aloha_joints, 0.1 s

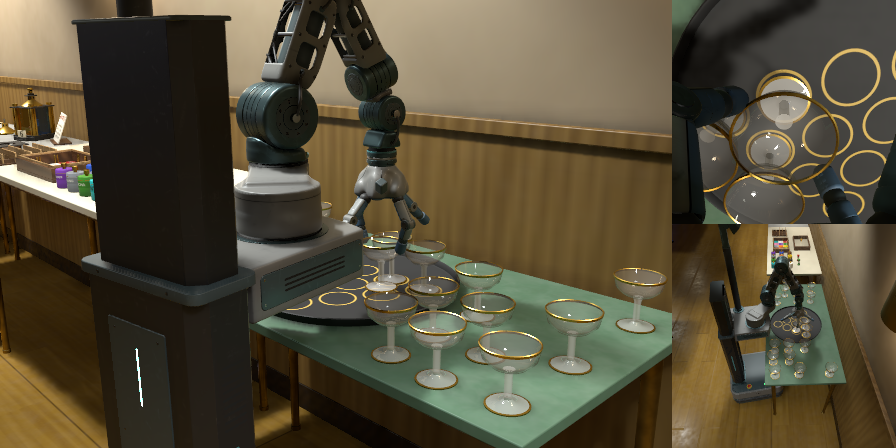R joints -42 59 15 145 0 20 -96, 409 46 820, 0 0 -100, 18 98 0, 84, tips 0 -52 157, 130 0 132, 0 52 158, -130 0 132. Torso joints 583. Base. Camera -729 -753 1227, 75 61 -26, 62 -78 -2
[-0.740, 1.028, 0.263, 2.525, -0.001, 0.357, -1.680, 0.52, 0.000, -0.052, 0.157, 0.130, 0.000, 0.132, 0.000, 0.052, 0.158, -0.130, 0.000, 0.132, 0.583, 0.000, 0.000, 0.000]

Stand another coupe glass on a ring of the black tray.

[-0.779, 1.077, 0.324, 2.503, 0.000, 0.311, -1.690, 0.43, 0.000, -0.047, 0.157, 0.130, 0.000, 0.132, 0.000, 0.043, 0.157, -0.130, 0.000, 0.132, 0.583, 0.000, 0.000, 0.000]
